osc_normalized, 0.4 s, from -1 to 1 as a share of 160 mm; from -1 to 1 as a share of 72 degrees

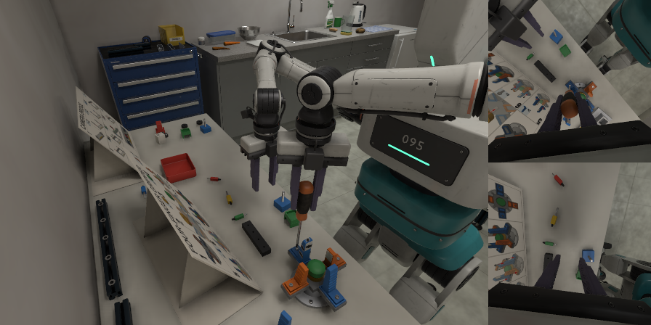R 371 -253 122, 1 -1 -100, -100 4 -1, 46. L 402 -52 220, 0 0 -100, -81 58 0, 30. Base. Camera 726 263 636, -40 -71 -57, -86 50 -2

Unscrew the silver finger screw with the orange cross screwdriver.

[0.000, 0.000, 0.000, 0.000, 0.000, 0.000, 0.28, -0.003, 0.008, 0.001, 0.002, 0.000, -0.706, 1.00, 0.000, 0.000, 0.000]
